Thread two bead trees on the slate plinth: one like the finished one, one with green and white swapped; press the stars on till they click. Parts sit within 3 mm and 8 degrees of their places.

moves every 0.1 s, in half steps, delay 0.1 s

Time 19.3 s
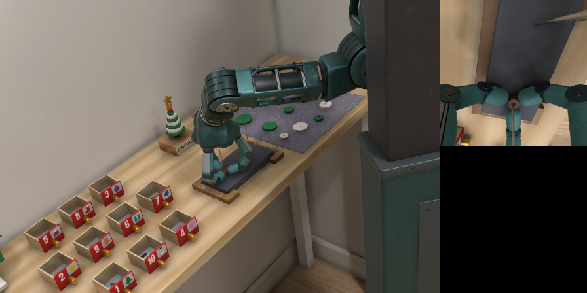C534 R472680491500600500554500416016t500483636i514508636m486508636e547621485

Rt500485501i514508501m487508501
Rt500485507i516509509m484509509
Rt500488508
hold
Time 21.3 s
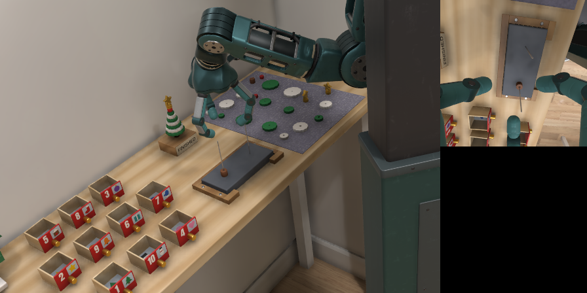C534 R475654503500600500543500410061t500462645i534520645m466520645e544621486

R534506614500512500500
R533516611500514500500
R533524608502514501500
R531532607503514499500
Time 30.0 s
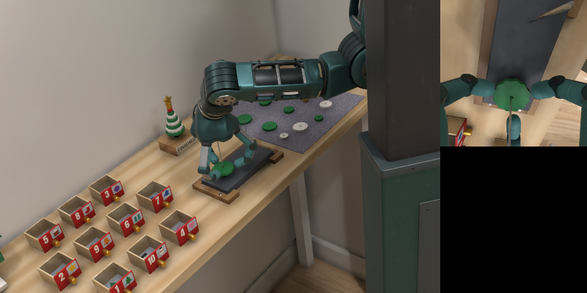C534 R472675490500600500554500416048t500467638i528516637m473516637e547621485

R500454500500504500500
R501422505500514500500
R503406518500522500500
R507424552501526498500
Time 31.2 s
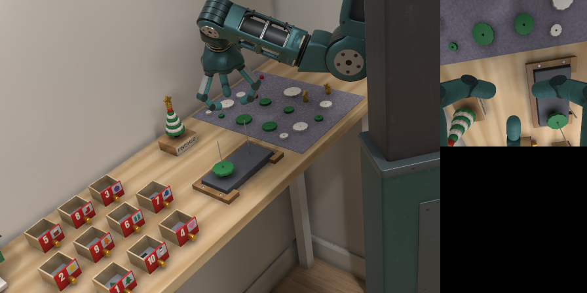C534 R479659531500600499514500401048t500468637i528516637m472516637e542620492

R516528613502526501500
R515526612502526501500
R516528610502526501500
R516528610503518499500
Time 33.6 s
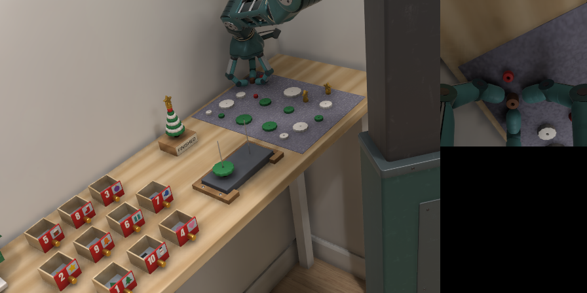C534 R490685598500600500488500401023t500480637i517510637m483510637e524600533

Rt500499499i498499499m502499499
Rt500502498i495497497m504498497
Rt500499500i499500500m501500499
Rt500502500i498499499m503498499
Rt500504501i498499501m503499501
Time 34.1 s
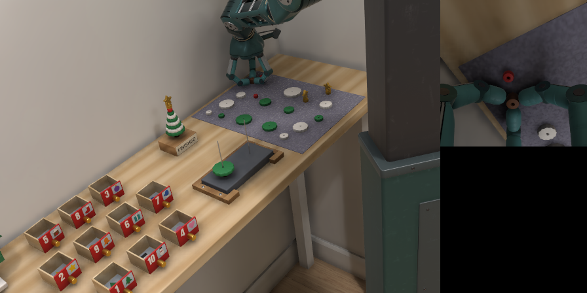C534 R490685598500600500488500401017t500481635i514508635m486508635e524600533

Ri497498501m503498501
Rt500504500m503498501
Rt500499500i500500501m500500501
Rt500501499i498499498m502499498
R500498500t500502498i497498497m503498497
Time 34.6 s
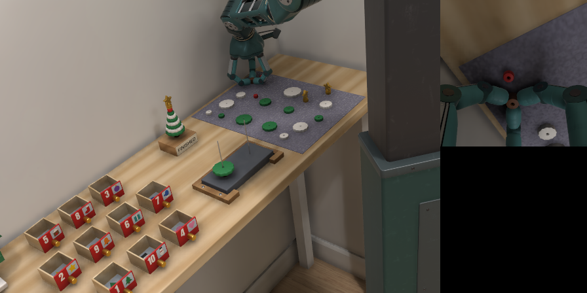C534 R490685598500600500488500401012t500484637i512507637m489507637e524600533

R499486497t500504498i496498497m504498497
R499468490
R499456465t500503499
R499450437
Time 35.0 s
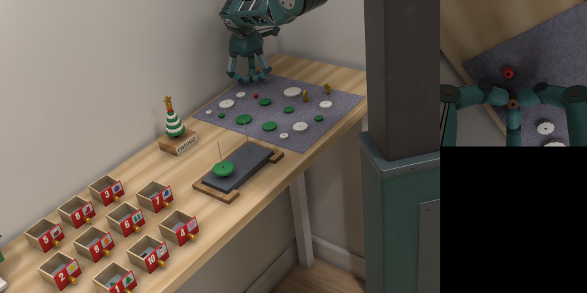C534 R490682598500600500488500401011t500485636i512507635m489506636e526602530

R498456411
R497464397
R495472391498492499500
R495472391498482499500
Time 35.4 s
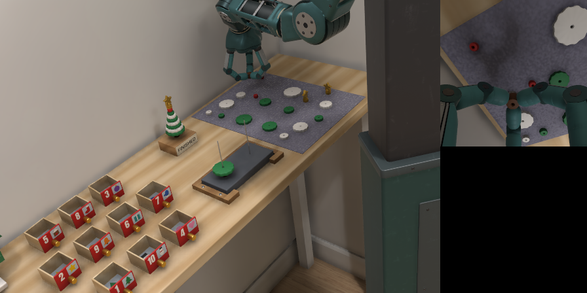C534 R489672579500600501488501401011t500485636i512507635m489506636e534615511

R496472390498472499500
R498472391498468499500
R496472390498466499500
R496472390500464500500
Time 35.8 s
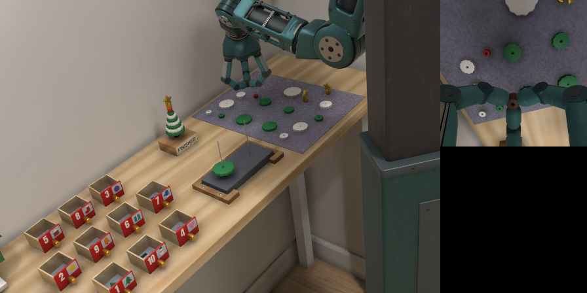C534 R488667559500600501505501400011t500485636i512507635m489506636e541619501

R495472391499464502500
R495472391497464501500
R495472391498466499500
R495472391498466499500
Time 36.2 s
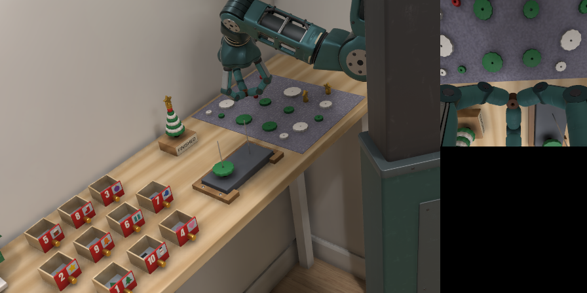C534 R487660534500600501533501406011t500485636i512507635m489506636e551622490

R494474393498466499500
R494476398498468499500
R496482417498480499500
R496488442497492501500
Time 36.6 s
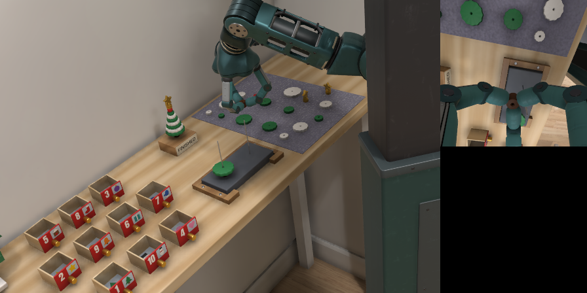C534 R486656515500600501551501414011t500485636i512507635m489506636e555622487

R497494468
hold
R498500499498500499500
hold
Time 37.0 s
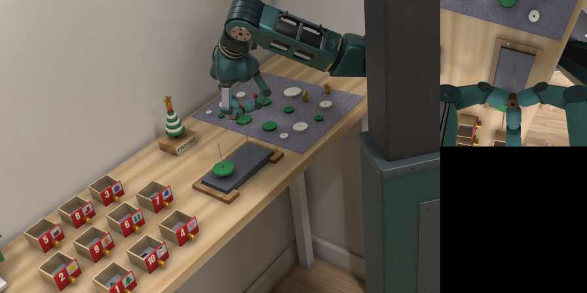C534 R486654507500600501555501416011t500485636i512507635m489506636e556622487

R500500500
R503508499
R504518498
R504520498
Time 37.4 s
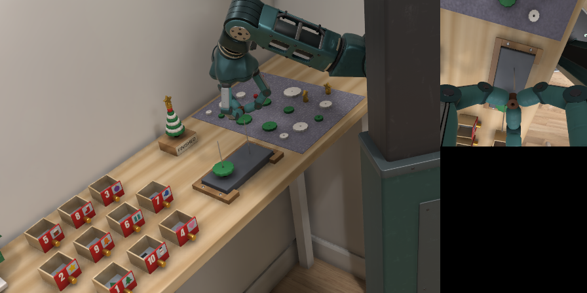C534 R486654507500600500555500416011t500485636i512507635m489506636e556622487

R500516500
R500514500
R500514500
R500522500
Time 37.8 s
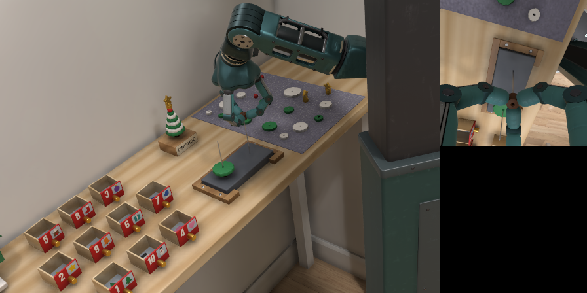C534 R486658507500600500555500416011t500485636i512507635m489506636e558622486

R500532500
R500550500
R500564500
R500574500
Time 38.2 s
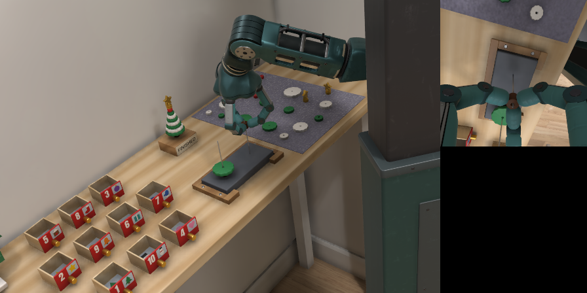C534 R486667507500600500555500416011t500485636i512507635m489506636e560622486

R500574500
R502554501
R502528501
R500510500
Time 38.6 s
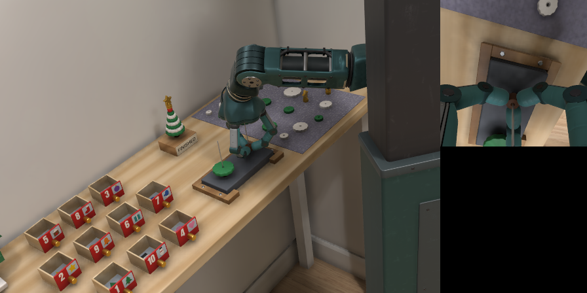C534 R486679507500600500555500416011t500485636i512507635m489506635e561622486

hold
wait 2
Rt500501499i498499499m502499499
Rt500501500i499500500m501500500
Rt500499500i501500500m499500500
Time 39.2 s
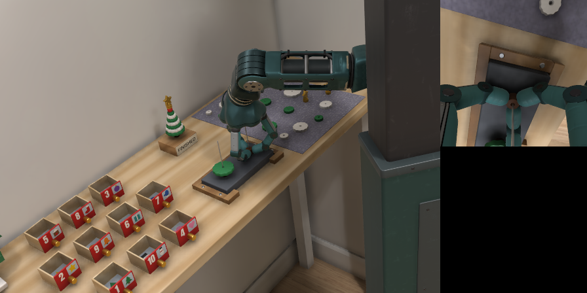C534 R486680507500600500555500416011t500485636i512507636m489506636e561622486

Rt500498500i501501500m499501500
Rt500497500i502501500m498501500
Rt500497500i503501500m497501500
Rt500493500i507504500m492504500
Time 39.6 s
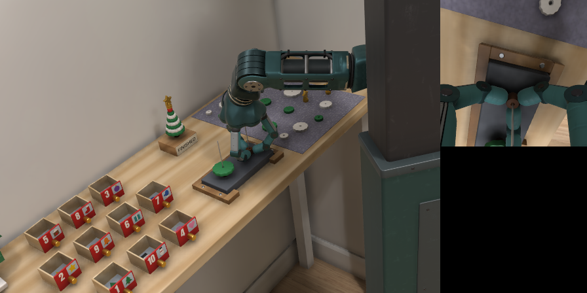C534 R486680507500600500555500416014t500482636i513507636m488507636e561622486

Rt500488501i511507500m488507500
Rt500485503i515509504m484509504
Rt500485508i515509509m485509509
hold
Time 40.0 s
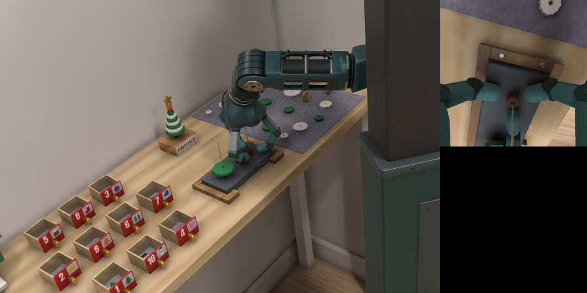C534 R486680507500600500555500416038t500471638i523513637m477513637e561622486

hold
Ri505503504m495503504
Rt500497501i505503503m495503503
R502508501t500498499i506503503m494503503
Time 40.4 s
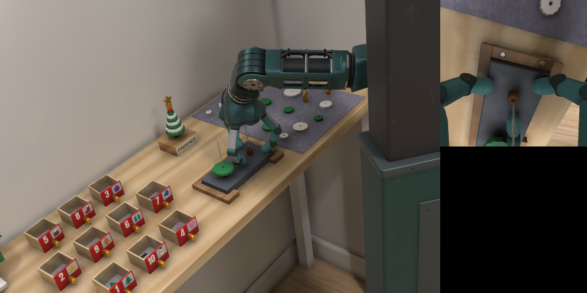C534 R486679507499600500555501416054t500464643i530517643m470517643e561622486

Rt500499497i506504503m493504503
R502500501t500501497i507504503
R503480499500502500500t500500501i508504503m492504503
R503452499500506500500t500499503
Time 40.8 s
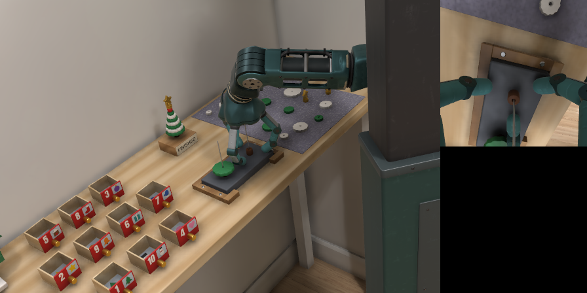C534 R486679507500600500555500416058t500463641i532519645m468519645e561622486

R500418500500510500500t500498504i500500499m500500499
R502400508500514500500i497498499m503498499
R512402528501518498500
R522426554501518498500m503498499
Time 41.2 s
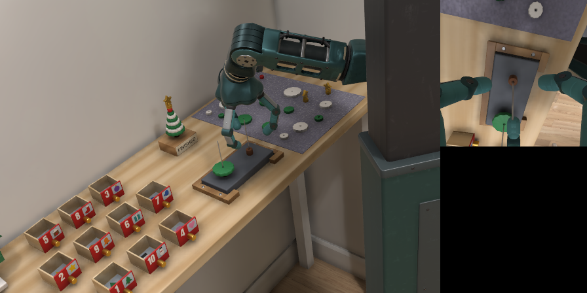C534 R486661508499600500548500412064t500461645i536521645m464521646e558622486

R532466581500518500500i498499499
R540500599500518500500
R545522604501518498500
R543530603501518498500
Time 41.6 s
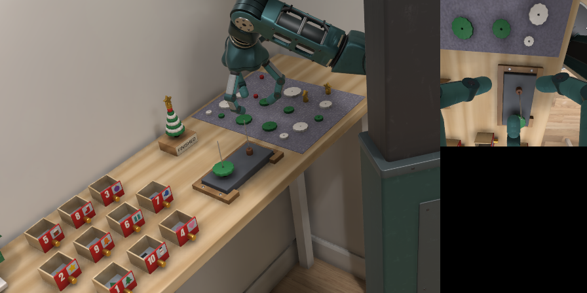C534 R492655522499600500537500407061t500461645i534519645m467519645e558622487

R542536600500518500500
R539536601502516501500
R541536602503516499500
R541536602503518499500
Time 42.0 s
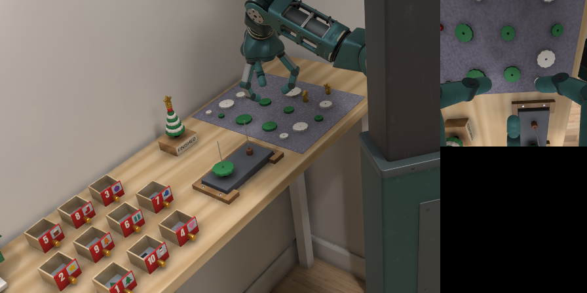C534 R502662543500600499525499403060t500461645i533519645m467519645e557622488

R543536603503518499500
R541538602502518501500
R540544596502518501500
R532550581503516499500
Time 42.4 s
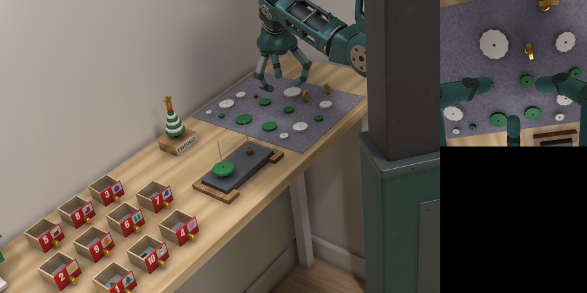C534 R512670566500600499511499401060t500461645i533519645m467519645e552621497

R520552550503510499500
R508544523
R501526507
hold
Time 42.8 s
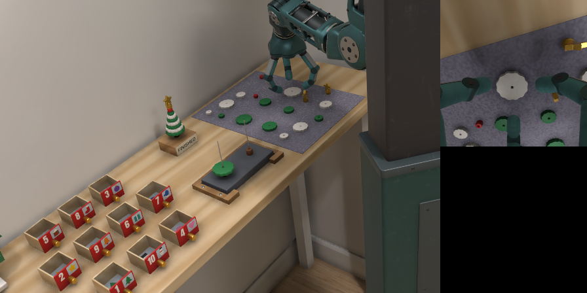C534 R516679575500600500505500400060t500461645i533519645m467519645e550621501

hold
hold
R499514497t500503497i496498494m504498494
R500526496t500505494i496497493m504498493
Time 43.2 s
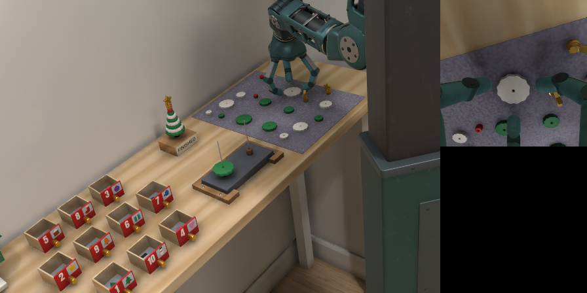C534 R515680575500600500505500400060t500461645i533519644m467519645e550621501

R500526496i496498493m504498493
R501516498t500503495i496498496m504498496
R500508500i496498498m504498498
Rt500501497i496498499m504498499
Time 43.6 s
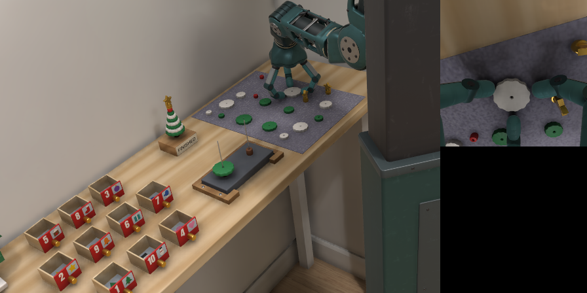C534 R516685575500600500505500400048t500467638i528516637m472516637e550621500

Rt500502499i496497500m505497500
Rt500503499i496498500
Rt500504500i496498500m504498500
Rt500499501i499500500m505497500
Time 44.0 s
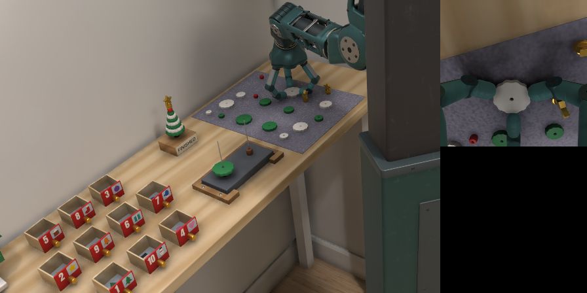C534 R516685575500600500505500400041t500468637i524514636m477514637e550621500

Rt500501500i498499499m502499499
R501498498t500502499i496498497m504498497
R501484498
R499466497t500503498i496498498m503498498
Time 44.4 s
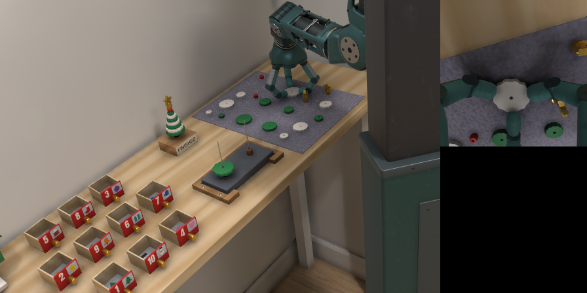C534 R516683574500600500505500400038t500469637i523513636m478512636e551621500

R494438490500496500500
R489420475500488500500
R476428445500482500500
R467448417498478499500
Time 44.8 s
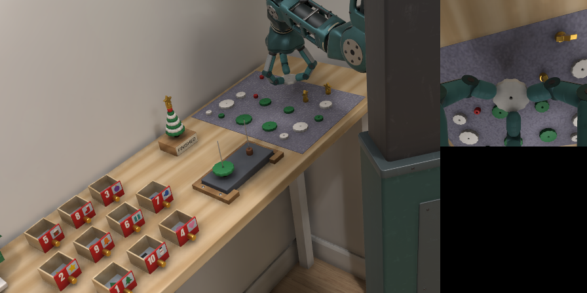C534 R514671571500600501510501401038t500469637i523513636m478512636e551621498

R460464401498478499500
R459470398498478499500
R459474398498478499500
R458474400497478501500
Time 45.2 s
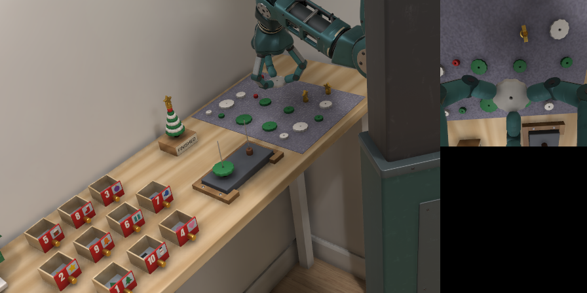C534 R505663549501600501528501404038t500469636i523513636m478512636e557622488

R458474400499478502500
R456474399499476502500
R457476397498476499500
R457476397498478499500
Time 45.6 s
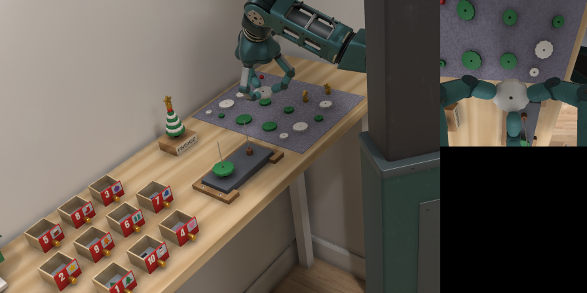C534 R497658531500600501541501409038t500469636i523513636m478512636e560622486

R458482400497478501500
R458490407497480501500i497497499
R467498428
R478502450i497497499
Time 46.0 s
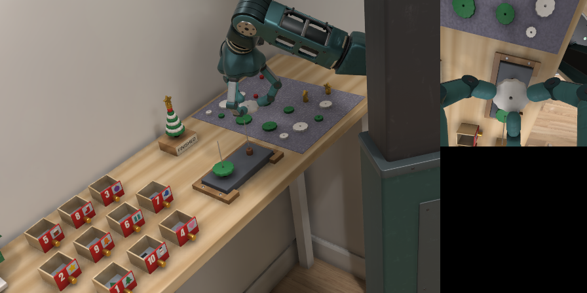C534 R488655511500600501554501416038t500469636i523513636m478512636e559622486

R489502475i497497498
Ri497497498
Ri497497498
Ri497497498m502498499
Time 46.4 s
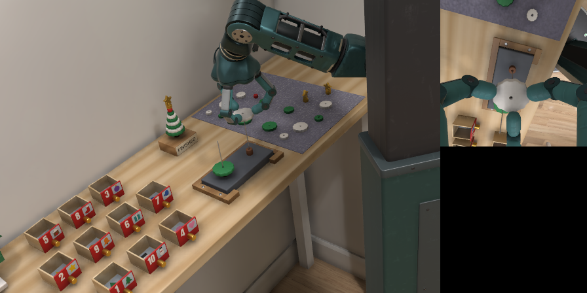C534 R486655506500600500554500416038t500469636i523513636m478512636e557622487

R500502500i497497498m502498499
R501508498500498500500i497497498m502498499
R501512498i497496498m502498499
R501514498i497496498m502498499
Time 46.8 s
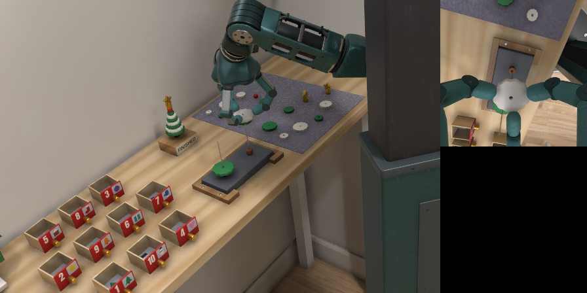C534 R486656506500600500555500416038t500469636i523513636m478512636e557622486

R500516500i497496498m502498499
R500524500i497496498m502498499
R500534500i497496498m502498499
R500548500i497496498m502498499
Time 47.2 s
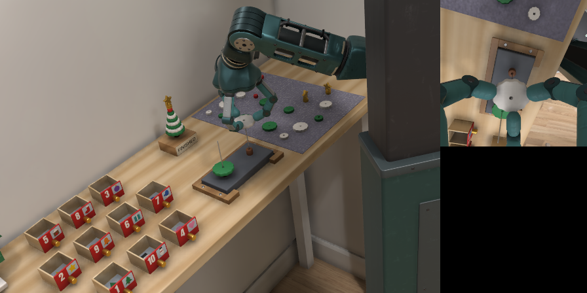C534 R486661506500600500555500416038t500469636i523513636m478513636e559622486

R500556500i497496498m502497499
R500560500i497496498m502497499
R502558501t500503498i497496498m502497498
R502540501i497496498m502497498
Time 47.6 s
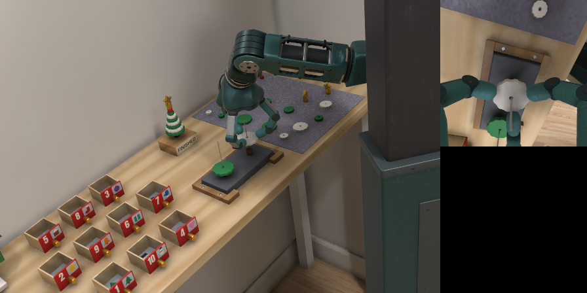C534 R486673506500600500555500416038t500469636i523513636m478513637e561622486

R500520500i497496498m502497498
R500506500i497496498m502497499
Ri497496498m502497499
Ri497496498m502497499
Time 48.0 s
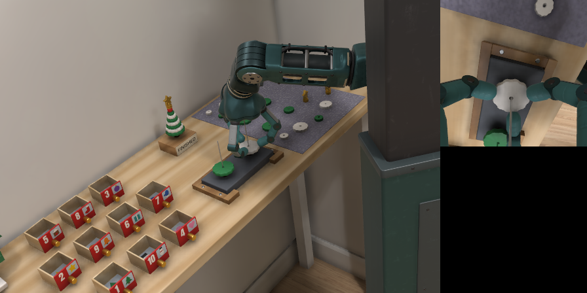C534 R486676506500600500555500416038t500469636i522513636m478513636e562622486

Ri497496498m502497499
Ri497496498m502497499
Rt500502499i498497499m502498499
Rt500501500i499499500m501499500
Rt500500501i501500500m499500500
Rt500499501i501501500m499501500
Rt500498503i502501500m498501500
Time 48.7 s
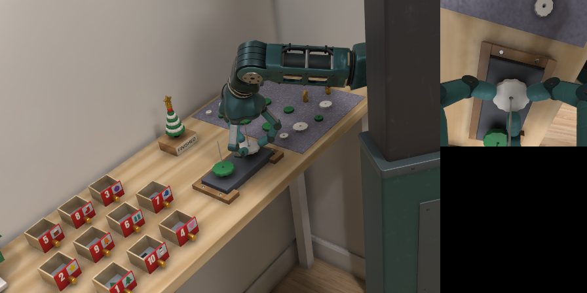C534 R486676506500600500555500416038t500469636i523513637m478513637e562622486

Ri506503500m494504500
Rt500498501
Rt500500498
R500496500
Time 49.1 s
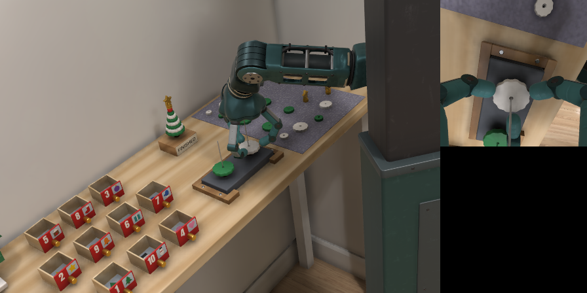C534 R486676506500600500555500416048t500467639i527516637m473516637e562622486

R500480500500504500500t500501499
R500458500500508500500
R498428503500514500500
R496410511500522500500
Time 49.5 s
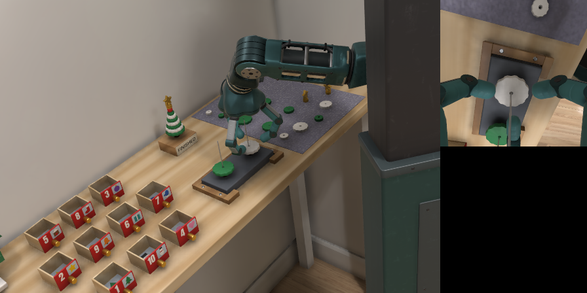C534 R486670506500600500552500414049t500468637i528516637m472516637e560622486

R490424542500528500500
R482454575500530500500
R477490597501530498500
R476514603501530498500
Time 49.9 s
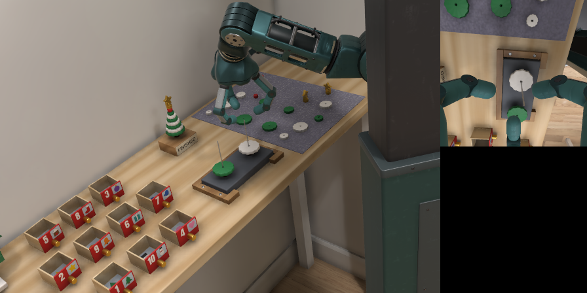C534 R484657517499600500534500406049t500468637i529516637m472516637e550622489

R477532604500530500500
R478538603500530500500
R478542600502528501500
R475542601502526501500
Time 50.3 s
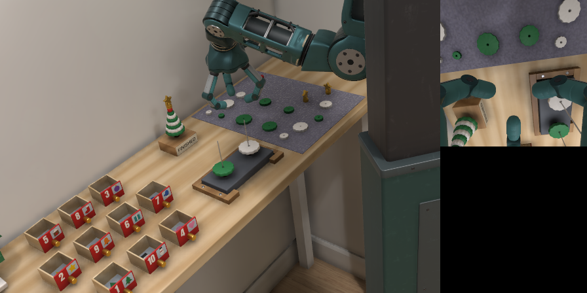C534 R480663538500600499513499401049t500468637i529516637m472516637e539620496

R475542601502518501500
R477542602502510501500
R478544600
R477544593
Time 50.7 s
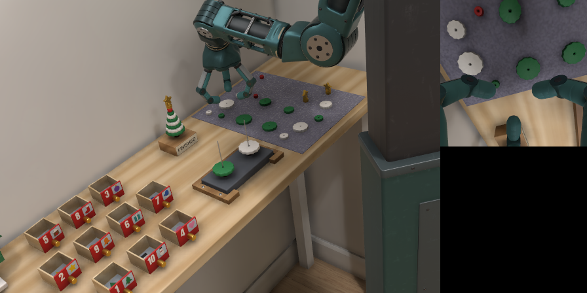C534 R476670556500600499502499400049t500468637i529516637m472516637e532616504

R482540568
R490536542
R496524516
R498510503
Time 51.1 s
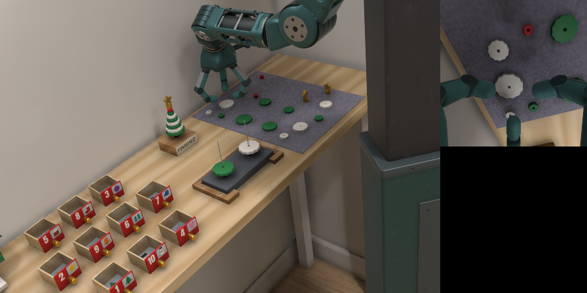C534 R473679572500600499502499400049t500468637i529516637m472516637e524610514

hold
hold
R500512500500498500500t500502500i498499500m502499500
R499522502500496500500i497498499m503498499
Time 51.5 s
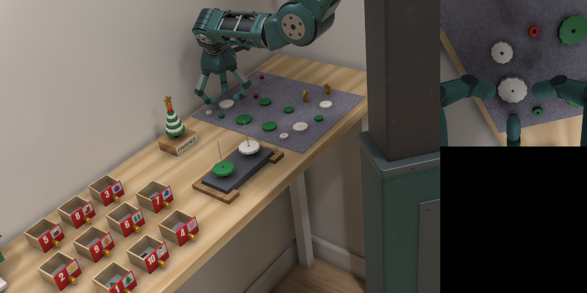C534 R472680572500600500502500400049t500468637i528516637m472516637e524610514

R499524502500496500500i498499500m502499500
R499518502t500501499i498499499m502499499
R500510500t500500499i500500501m499500500
R501504498
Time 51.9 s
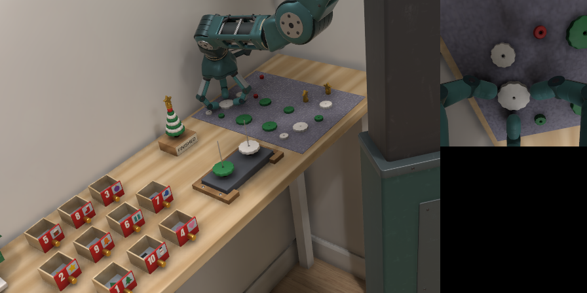C534 R472684572500600500504500400044t500470637i526515636m474515636e523609515

Ri501500500
hold
hold
Rt500506500i496498500m504498500
hold
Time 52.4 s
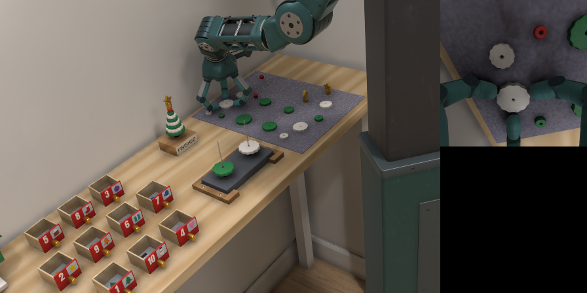C534 R472685572500600500504500400045t500470636i527515636m473515636e523609515

Rm504498500
Rt500503500i496498500m504498500
Rt500502500i496498500m504498500
Rt500497500i499500500m502499500
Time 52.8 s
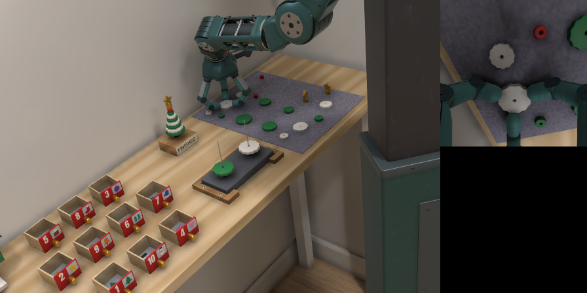C534 R472684572500600500504500400034t500475636i523513637m478513637e523609515

R500502500t500499499i498499498m502499498
Rt500501499i496498498m503498498
R501492498t500502499
R500474496
